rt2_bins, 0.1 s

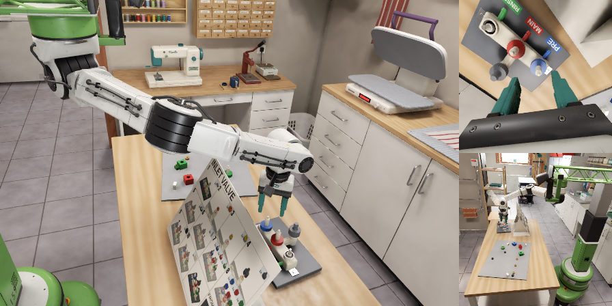R 837 -229 128, 0 0 -100, -87 49 -1, 54. Base. Camera 466 -865 769, 28 80 -53, 95 -29 7

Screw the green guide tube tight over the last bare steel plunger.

0 127 143 126 127 129 158 107 128 128 128
